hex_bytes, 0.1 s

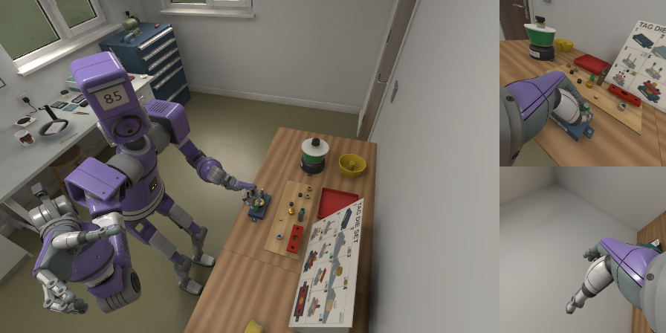R -277 381 170, 98 -16 -14, -15 -8 -99, 96, tips 15 -12 123, 21 106 124, 4 106 125, -13 107 122. L -40 943 660, 35 70 -63, -87 0 -49, 7, tips 17 -32 124, 16 -63 125, 7 -44 65, -10 -42 58. Base. Camera 1009, -5 72 69, 100 7 0

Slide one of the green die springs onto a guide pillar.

8008008008008008000008008008008008008008008008008008008007D580082B800800800FFF800800800800800800800800800800800800800800800
